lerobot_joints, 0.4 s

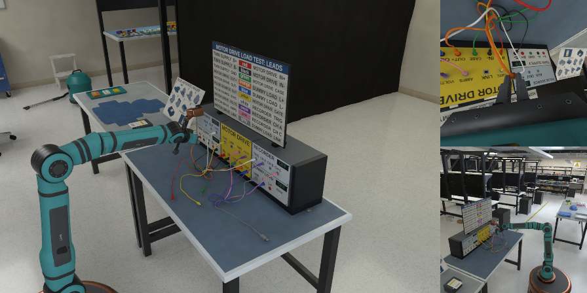R joints -4 3 97 32 29 -38, 858 108 226, 77 30 -57, -36 93 0, 11. Camera -125 -1305 1070, 56 69 -46, 77 -64 -2
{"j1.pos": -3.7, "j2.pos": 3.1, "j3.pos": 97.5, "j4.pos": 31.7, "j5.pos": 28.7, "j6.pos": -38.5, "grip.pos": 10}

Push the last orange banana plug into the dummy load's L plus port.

{"j1.pos": 4.9, "j2.pos": 0.0, "j3.pos": 100.8, "j4.pos": 25.1, "j5.pos": 27.2, "j6.pos": -30.5, "grip.pos": 0}
